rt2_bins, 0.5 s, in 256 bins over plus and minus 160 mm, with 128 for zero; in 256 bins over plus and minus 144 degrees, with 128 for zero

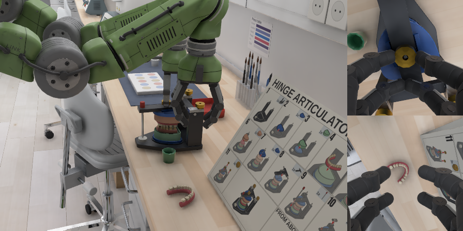R 441 -170 1032, 0 0 -100, 93 -36 0, 31, tips 18 -24 146, 18 23 147, -18 23 147, -18 -23 147. L 454 54 986, 0 0 -100, 29 96 0, 18, tips 18 17 146, 18 -17 146, -18 -6 142, -18 6 142. Base. Camera 150 -924 1396, 27 87 -41, 96 -28 4

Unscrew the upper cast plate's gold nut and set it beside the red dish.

0 128 128 128 128 128 128 193 128 128 128 128 128 128 128 128 128 128 128 128 123 142 128 128 128 181 248 128 128 128 128 128 128 128 128 128 128 128 128 128 128 128
